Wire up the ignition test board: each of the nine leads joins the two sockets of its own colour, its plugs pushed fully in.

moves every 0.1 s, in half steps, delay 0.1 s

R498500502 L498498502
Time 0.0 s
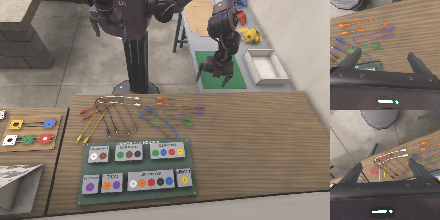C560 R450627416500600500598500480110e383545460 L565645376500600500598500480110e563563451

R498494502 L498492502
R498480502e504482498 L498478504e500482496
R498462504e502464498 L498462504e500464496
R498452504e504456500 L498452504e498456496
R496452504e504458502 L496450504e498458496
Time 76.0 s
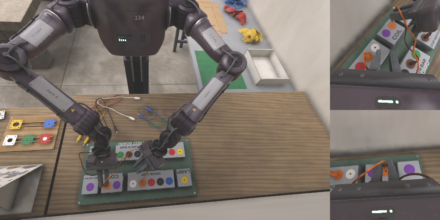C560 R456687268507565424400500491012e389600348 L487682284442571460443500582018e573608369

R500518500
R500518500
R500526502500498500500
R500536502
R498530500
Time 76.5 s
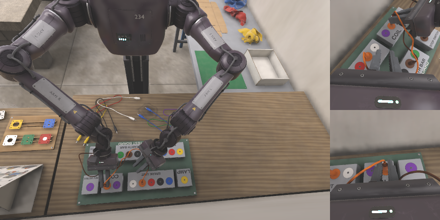C560 R456691268507563423400501491012e390603348 L487682285442570459443500582018e573608368

R498520502 L498500500
hold
hold
hold
hold
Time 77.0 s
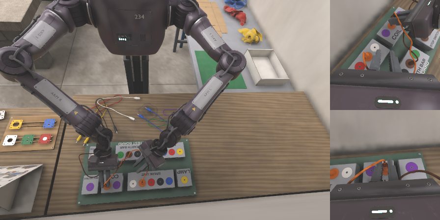C560 R456691268507563422400501491012e391603348 L486682285442571459443500582018e572608368

hold
R498524504 L503474506
R498530504 L508446515
R499538506 L513426533501502494500
R499544506 L516420555503506486500
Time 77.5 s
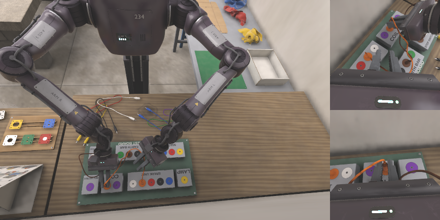C560 R456691268507562422400501492012e391604348 L488674288442571460443500582018e575606370

L514430577504510478500
R498528504 L512450595505514473500e518440518
R498516504 L509472606509518469500
R498504504 L507488610511520465500
R498500504 L505498614510522463500
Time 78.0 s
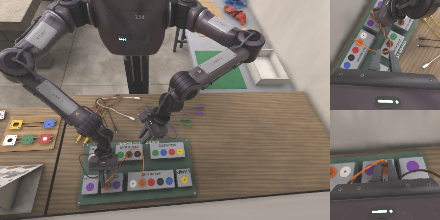C560 R456693268507562422400500491012e391605348 L491660312456584469454508589018e582591375

L504504618512524463500
L504512618515524464500
L502520616515524466500e455468472
L501524614515524468500e451468471
L501528614515522470500e443462472
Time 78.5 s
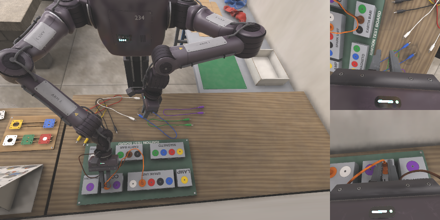C560 R456693268507564423400500491012e391604348 L492663342481597487478509597018e575581372

L501532612516520474500e439464474
L501534606514516479500e437468476
L499530589509512487500e452484481
L501522566505506493500e471500487
L502512538
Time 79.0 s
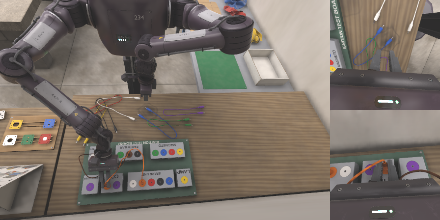C560 R456693268508563423400501491012e391604348 L492671369499600499494501600018e560573365

hold
hold
hold
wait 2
L498498504
L499498506
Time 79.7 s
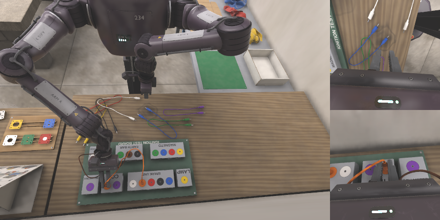C560 R456693268508564423400501491012e391604348 L492672372500600500494500600018e558573364

hold
hold
hold
R498500504502500502510
R498500504502500502509
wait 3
